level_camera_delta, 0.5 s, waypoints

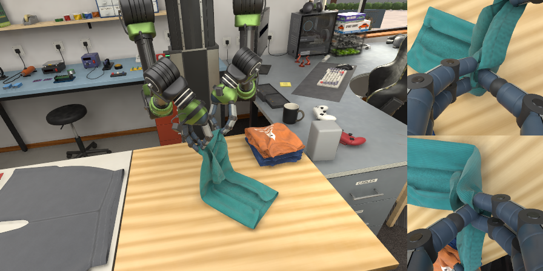R -41 419 590, 10 99 5, -88 7 47, 0, tips 0 -6 146, 12 7 147, -12 2 146. L 31 420 675, -12 83 -55, -94 8 34, 0, tips 0 10 146, 12 -7 148, -12 -8 147. Base. Camera 632, -4 55 84, 100 7 0

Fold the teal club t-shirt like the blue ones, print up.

R550522470503500502500t500517491i500486493m500489494 L549521471507499500499t500482492i500515493m500515493 B500500500
